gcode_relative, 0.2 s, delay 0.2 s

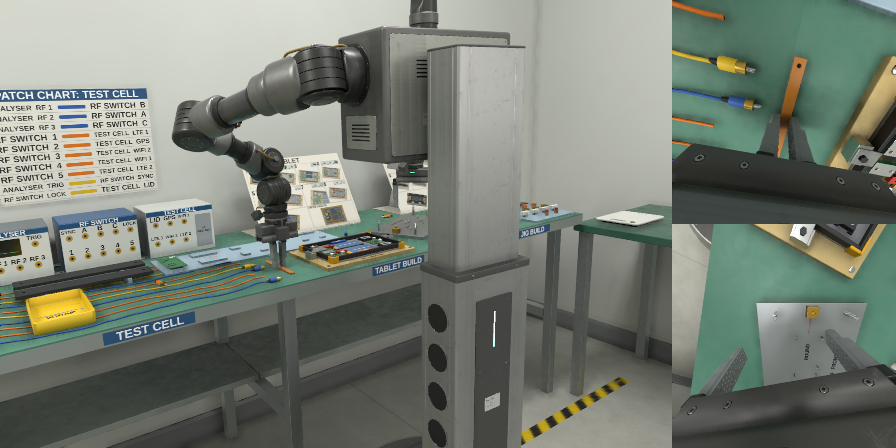R 468 -300 116, 0 0 -100, 76 65 0, 110. L 413 230 14, 0 0 -100, 6 -100 0, 13. Base. Camera -915 798 434, 85 -49 -21, -50 -86 -4

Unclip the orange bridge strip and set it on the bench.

T2 G91 G1 X0.5 Y-0.3 Z-0.4 A-0.1 B0.0 C0.1 S27.8
